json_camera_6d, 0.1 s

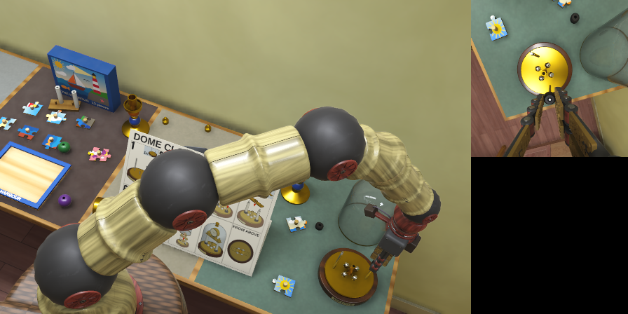R 366 270 1243, -9 62 78, 58 -60 54, 21. Base. Camera 1245, 9 -61 -79
{"arm": {"position": [0.366, 0.270, 1.243], "rotation": [-0.806, -0.507, 0.305, 0.584, -0.603, 0.543], "gripper": 0.021}, "base": [0.000, 0.000, 0.000]}

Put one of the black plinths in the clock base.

{"arm": {"position": [0.366, 0.274, 1.248], "rotation": [-0.807, -0.506, 0.306, 0.584, -0.604, 0.542], "gripper": 0.011}, "base": [0.000, 0.000, 0.000]}
